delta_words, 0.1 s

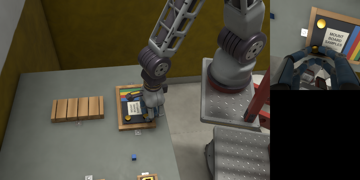R 57 758 563, 0 100 -1, -35 1 94, 15, tips 18 -15 147, 18 16 146, -18 6 143, -18 -6 143. Base. Camera 1660, 0 74 67, 100 0 0

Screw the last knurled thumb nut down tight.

R near 9 cw 29 close 15t500515494i500479491m500490496r500510496 B500500500
